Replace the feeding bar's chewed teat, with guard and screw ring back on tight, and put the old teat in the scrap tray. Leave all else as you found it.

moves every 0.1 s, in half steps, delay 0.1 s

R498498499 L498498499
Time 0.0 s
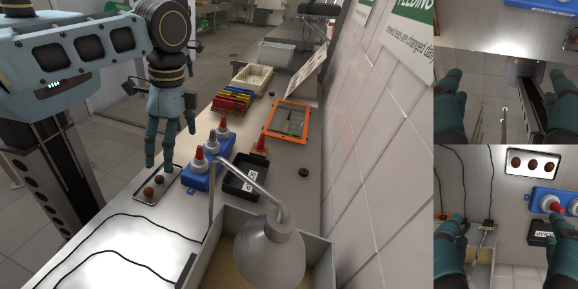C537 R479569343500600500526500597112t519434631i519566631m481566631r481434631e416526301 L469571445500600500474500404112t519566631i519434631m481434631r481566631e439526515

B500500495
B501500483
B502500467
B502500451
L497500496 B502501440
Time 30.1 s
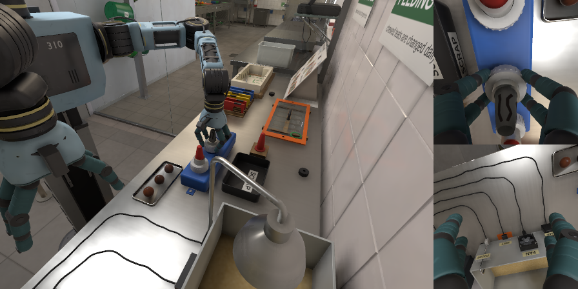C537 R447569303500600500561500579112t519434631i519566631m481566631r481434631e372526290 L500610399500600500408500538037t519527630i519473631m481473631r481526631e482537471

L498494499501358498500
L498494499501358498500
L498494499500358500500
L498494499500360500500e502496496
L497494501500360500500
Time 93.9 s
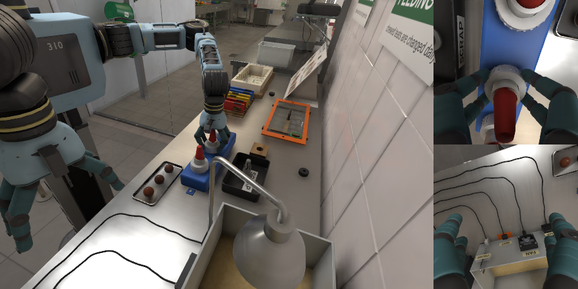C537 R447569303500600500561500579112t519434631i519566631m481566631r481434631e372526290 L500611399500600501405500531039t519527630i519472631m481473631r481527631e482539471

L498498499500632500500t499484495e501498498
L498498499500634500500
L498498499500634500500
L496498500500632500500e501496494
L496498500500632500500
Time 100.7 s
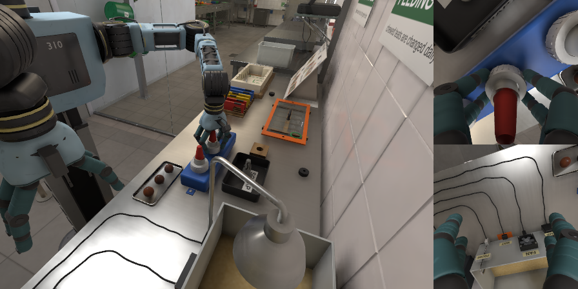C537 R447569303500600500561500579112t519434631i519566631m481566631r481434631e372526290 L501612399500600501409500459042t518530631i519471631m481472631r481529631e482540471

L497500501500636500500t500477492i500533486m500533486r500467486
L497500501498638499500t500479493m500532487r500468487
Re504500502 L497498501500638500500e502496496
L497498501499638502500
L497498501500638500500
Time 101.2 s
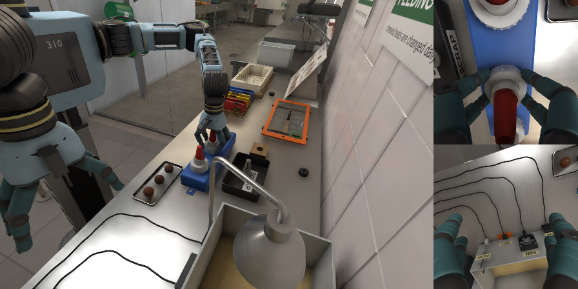C537 R447569303500600500561500579112t519434631i519566631m481566631r481434631e372525290 L501612399500600500416500554037t519526630i519473631m481474631r481526631e482540472

L497498501500638500500
L497498501500638500500
Re504502502 L497498501500638500500e503496495
L497498501500638500500
L497498501500636500500
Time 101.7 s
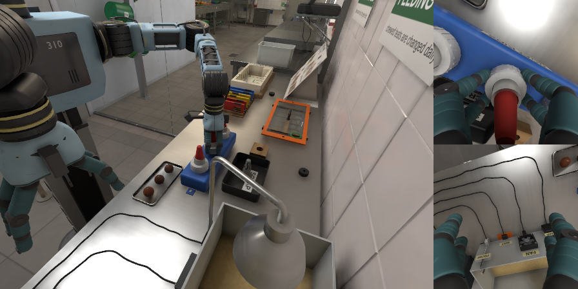C537 R447569303500600500561500579112t519434631i519566631m481566631r481434631e372525290 L501612399500600500501500600037t519526630i519473631m481474631r481526631e482540472

L497498501502636501500
L497498501502638501500e502498496
Re504508500 L497498501500638500500
L497498501500638500500
L497498501500628500500e501498498
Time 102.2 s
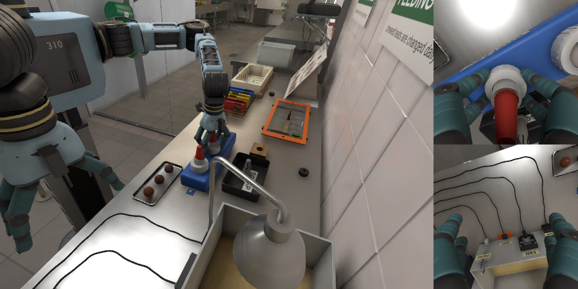C537 R447569303500600500561500579112t519434631i519566631m481566631r481434631e372525290 L501612399500600500585500553037t519526630i519473631m481474631r481526631e482539471

L497498501500612500500
L497498501500592500500t499483495i501528490m501527490r501473490
L497498501500572500500t499481494i501530488m501529488r501470488
L497498501500558500500i501532487m501531487r501469487
L499498502500548500500i501533486m501530487r501468487
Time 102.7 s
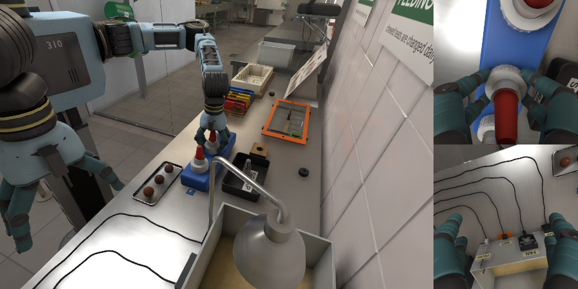C537 R447569303500600500561500579112t519434631i519566631m481566631r481434631e372526290 L500612399500600500598500478037t520526630i519473631m481474631r481527631e482539471

L498498504500538500500t497481494i501533486m501528488r501469487
L500498504500528500500
Li501532486m501529488r501469487
Lt496483494i501531487m501530487r501468487
Li502531487m502530487r502468487
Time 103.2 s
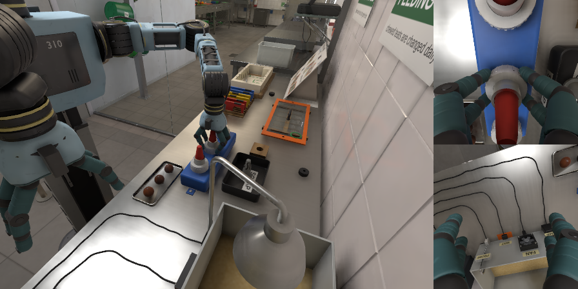C537 R447569303500600500561500579112t519434631i519566631m481566631r481434631e372526290 L500612399499600500591501459033t522524630i519474630m481474630r481527631e482540472

Li502531487m502530487r502468487
Lt498487496i501524492m501524492r501475492
L498498499500504500500t499496499i501508498m501508498r501491498
L498498499501502498500t500501500i500499500m500499500r500501500
Lt499503500i500497500m500497500r500503500
L498496499500502500500t499505500i500496500m500495500r500505500
L498484499t499520501i500483500m500483500r500517500
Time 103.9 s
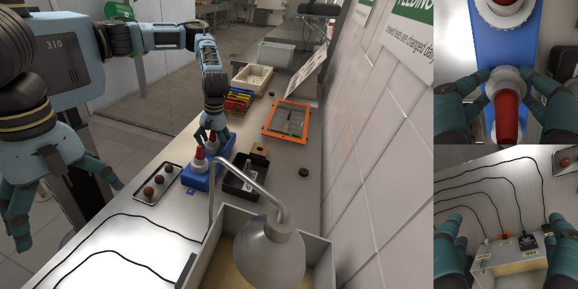C537 R447569303500600500561500579112t519434631i519566631m481566631r481434631e372526290 L500612399500600500591500460037t523525630i519472631m481472631r481529631e482540471

L497466501t497531499i500470499m500470499r500528499e498484499
L497440501t497525500i500476500m500477500r500521500
L497418501t497512500i500487500m500487500r500511500
L497398501m500498500
L497386501i500501500
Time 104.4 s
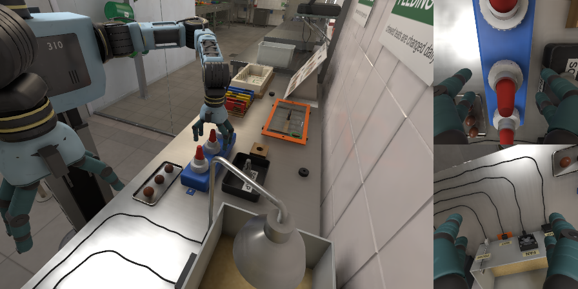C537 R447569303500600500561500579112t519434631i519566631m481566631r481434631e372526290 L501604399500600500591500459092t519555630i519446631m481446631r481553631e481537473

L498384499t500499500
L498392499
L496412498
L497432501
L497458501
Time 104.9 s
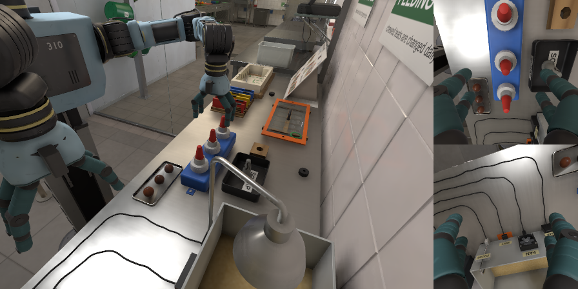C537 R447569303500600500561500579112t519434631i519566631m481566631r481434631e373526290 L501581399500600500591500459090t519553631i519447631m481447631r481553631e481532473

hold
hold
hold
hold
hold
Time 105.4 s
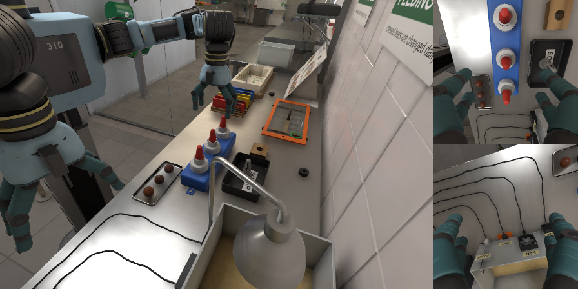C537 R447569303500600500561500579112t519434631i519566631m481566631r481434631e373526290 L501576399500600500591500459090t519553631i519447631m481447631r481553631e481530473

hold
hold
hold
hold
hold
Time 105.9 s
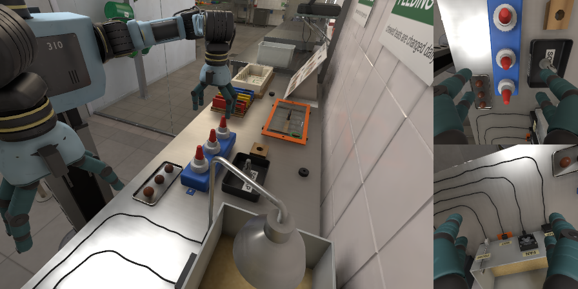C537 R447569303500600500561500579112t519434631i519566631m481566631r481434631e372526290 L501576399500600500591500459090t519553631i519447631m481447631r481553631e481530473

done
